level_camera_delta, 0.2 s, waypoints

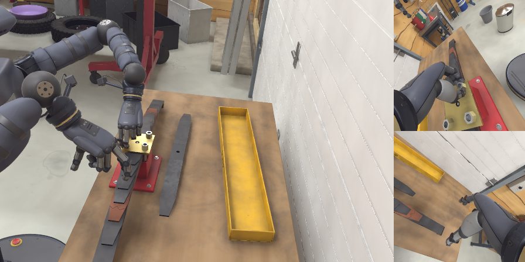R -170 572 715, 0 100 0, 100 0 -10, 96, tips 15 -12 123, 23 106 124, 6 106 125, -10 40 66, -21 39 60. L -171 744 1081, -1 100 0, 0 0 100, 13, tips 14 -32 124, 23 -60 125, 6 -60 125, -10 -40 59, -21 -40 53. Base. Camera 892, 5 53 85, 100 -8 0

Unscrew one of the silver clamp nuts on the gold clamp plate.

R500500500t500500500i500500500m500500500r500500500l501500500 L499499499500462499488t502481494i499508497m499511495r500499498l500499498 B500500500
